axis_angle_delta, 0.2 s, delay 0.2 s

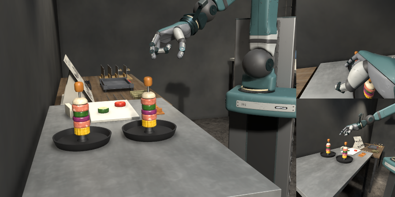R 520 -173 1121, 69 26 -67, 35 -94 0, 39, tips 15 9 124, 15 84 125, 6 44 74. Base. Camera 1381 233 1200, -86 -47 -21, -47 88 -3

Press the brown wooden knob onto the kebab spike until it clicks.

done
